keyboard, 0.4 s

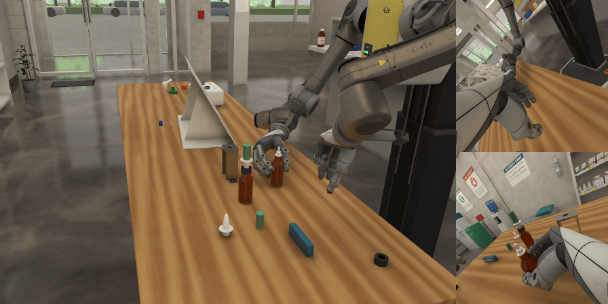R 145 446 976, 26 48 -84, -95 0 -30, 31, tips 14 25 134, 26 71 135, 7 73 135, -11 71 131. L 236 382 774, -15 99 5, -1 5 -100, 46, tips 14 -20 134, 25 -82 136, 7 -81 136, -11 -44 71. Base. Camera 500, 1 38 93, 100 -1 0

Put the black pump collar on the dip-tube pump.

R> x15 L> d36 f27 s84 k1 q1 l5 x3 thumb 0 -1 0 index 0 1 0 middle 0 1 -1 ring 0 1 0
